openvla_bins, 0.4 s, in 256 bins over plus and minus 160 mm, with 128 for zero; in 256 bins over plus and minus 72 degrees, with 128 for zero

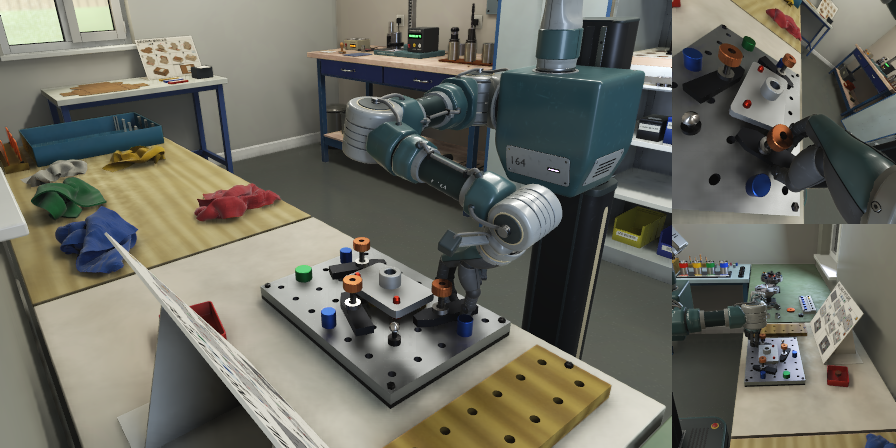R 199 134 828, 2 92 40, -37 -37 86, 24, tips 15 28 124, 23 67 125, 6 67 125, -10 40 58, -21 39 53. Base. Camera 484, -4 -91 -41

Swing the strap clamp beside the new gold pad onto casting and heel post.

129 120 124 122 122 142 24 128 128 128 128 128 128 128 128 128 128 129 127 128 129 127 128 128 128
